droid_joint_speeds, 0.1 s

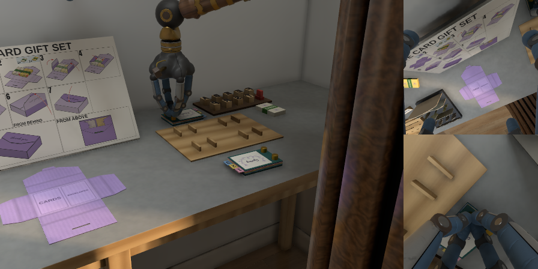R joints 20 85 -109 69 -88 70 -129, 800 -88 46, 0 0 -100, 100 -2 0, 2, tips 0 -10 181, 12 0 181, 0 11 182, -13 0 181. L joints -41 102 82 84 -98 -97 64, 773 241 405, 4 -2 -100, 32 -95 3, 195, tips 0 110 179, 110 0 179, 0 -110 179, -110 0 179. Torso joints 366. Camera -255 396 470, 80 -44 -40, -48 -87 0

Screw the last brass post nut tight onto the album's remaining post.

[-0.05, -0.02, -0.06, -0.05, -0.06, -0.03, 0.48, 1.00, 0.000, 0.000, 0.000, 0.000, 0.000, 0.000, 0.000, 0.000, 0.000, 0.000, 0.000, 0.000, 0.01, 0.00, 0.00, -0.01, 0.00, 0.00, 0.01, 0.00, 0.000, 0.000, 0.000, 0.000, 0.000, 0.000, 0.000, 0.000, 0.000, 0.000, 0.000, 0.000, 0.000]
